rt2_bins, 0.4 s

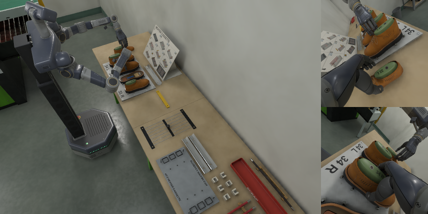R 494 -36 920, 6 0 -100, -7 100 -1, 64, tips 15 7 124, 21 86 125, 4 86 125, -12 87 122, -28 89 109. L 576 240 931, 1 0 -100, -6 100 0, 67, tips 15 -6 124, 21 -88 125, 4 -88 126, -13 -88 121, -27 -90 109. Base. Camera 173 -1435 2129, 26 56 -79, 89 -45 -2

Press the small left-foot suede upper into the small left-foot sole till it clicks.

0 128 128 128 128 128 128 83 128 128 128 128 128 128 128 128 128 128 128 128 128 128 128 128 128 94 128 128 128 77 128 128 128 128 128 128 128 128 128 128 128 128 128 128 128 128 128 128
